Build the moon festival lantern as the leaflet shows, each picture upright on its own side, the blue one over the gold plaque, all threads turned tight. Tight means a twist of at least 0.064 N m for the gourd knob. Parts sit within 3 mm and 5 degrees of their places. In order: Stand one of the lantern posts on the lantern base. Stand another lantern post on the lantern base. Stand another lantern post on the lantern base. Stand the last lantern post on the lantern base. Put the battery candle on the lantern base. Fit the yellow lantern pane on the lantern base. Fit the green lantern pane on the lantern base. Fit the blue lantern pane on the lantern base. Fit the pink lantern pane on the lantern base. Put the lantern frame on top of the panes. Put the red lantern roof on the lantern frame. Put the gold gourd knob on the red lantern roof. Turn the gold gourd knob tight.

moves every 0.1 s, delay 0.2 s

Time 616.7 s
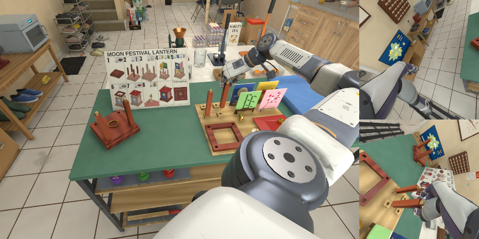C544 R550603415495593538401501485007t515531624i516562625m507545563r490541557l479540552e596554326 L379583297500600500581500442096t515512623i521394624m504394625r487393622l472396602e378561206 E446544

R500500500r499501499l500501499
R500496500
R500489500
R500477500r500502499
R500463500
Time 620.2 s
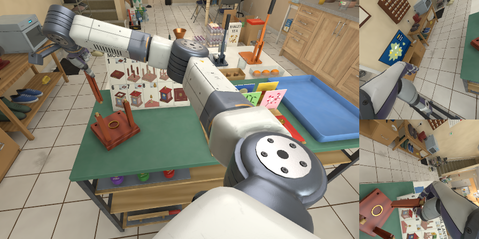C544 R408582393524594526428500569006t516532624i515562624m507545563r490543555l478541551e498550357 L379584297500600500581500442096t515512623i521394624m504394625r487393622l472396602e378561206 E446544

R478543497501504500500i503482494
R490542498t502517494
R498535500
R501524501t501511496i502488496
R501513500t500506498i501493498e501504501
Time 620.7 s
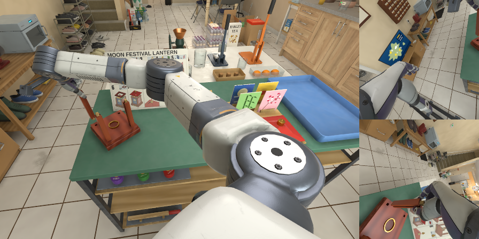C544 R400602391526593525432500573006t516532624i515562625m507545563r490543555l478541551e487560352 L379584297500600500581500442096t515512623i521394624m504394625r487393622l472396602e378561206 E446544

Re502498502
Le499497499
hold
hold
hold
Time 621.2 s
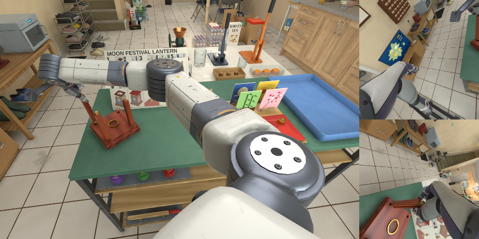C544 R400603392525593525431499573007t515531624i515562625m507545563r490543555l478541551e488559352 L379583297500600500581500442096t515512623i521394624m504394625r487393622l472396602e378559206 E446544

hold
R500502501499499501500
R500503501498499502500
R500504500
R500505499
